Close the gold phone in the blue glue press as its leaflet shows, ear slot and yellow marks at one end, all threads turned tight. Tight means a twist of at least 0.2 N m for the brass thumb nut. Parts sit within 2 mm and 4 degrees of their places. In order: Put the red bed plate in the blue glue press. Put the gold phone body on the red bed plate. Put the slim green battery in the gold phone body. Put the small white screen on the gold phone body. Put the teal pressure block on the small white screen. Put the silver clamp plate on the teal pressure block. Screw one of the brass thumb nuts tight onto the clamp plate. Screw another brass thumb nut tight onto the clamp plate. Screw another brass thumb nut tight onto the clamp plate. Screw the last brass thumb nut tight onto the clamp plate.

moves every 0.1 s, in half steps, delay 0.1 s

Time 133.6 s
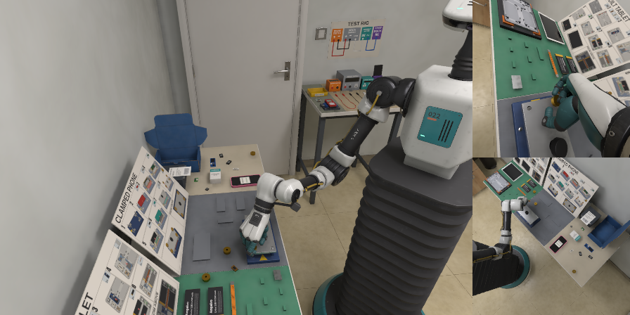C533 R505697416500600499442500418019t517525606i518574609m506544574r490540566l478539559e579664484

R472502476i500492499
R516496445i500497499
R550494445i500499500
R549494461i500501500
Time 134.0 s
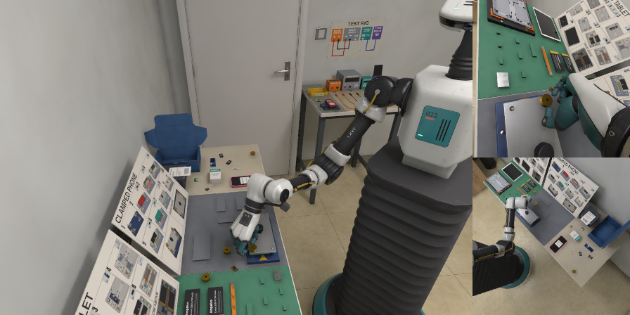C533 R500698414500600501441501419018t514523607i517567607m506544574r490540566l478539559e580664476

hold
hold
hold
hold
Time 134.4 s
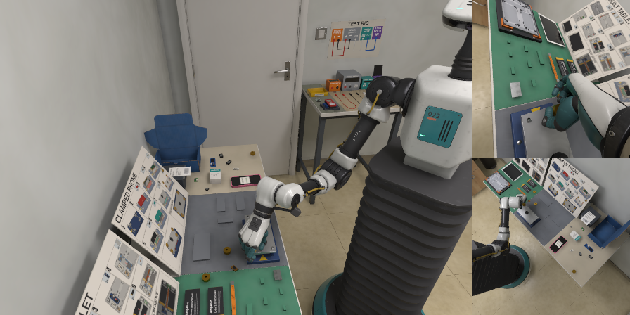C533 R505697410500600500441500419016t517525606i517569608m506544574r490540566l478539559e582665474

hold
R509496523
R509496545
R484496558
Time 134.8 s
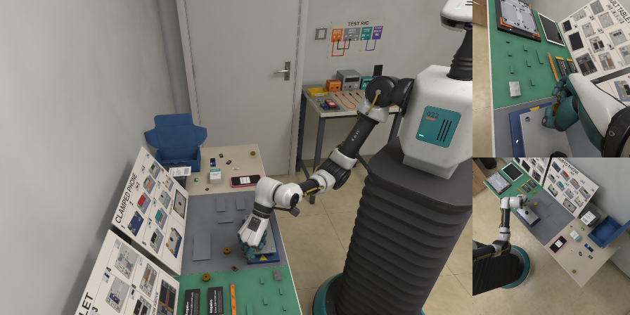C533 R505698413500600500441500419016t517525606i517569608m506544574r490540566l478539559e582666479

R458496549
R453500516
R479502476i500493498
R520496446i500498499
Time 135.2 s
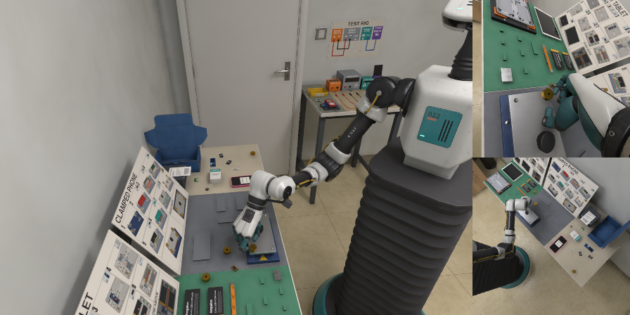C533 R499698420500600501442501419017t517525606i517570608m506544574r490540566l478539559e577663484

R550494450
R551494486
R526494525i500501501
R484498553
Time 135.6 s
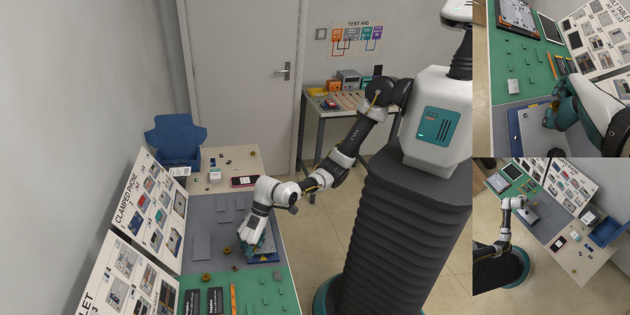C533 R505697412500600500441500419016t517525607i517568607m506544574r490540566l478539559e582665476

R455498549
R447500521i499498500
R469502482
R517498449
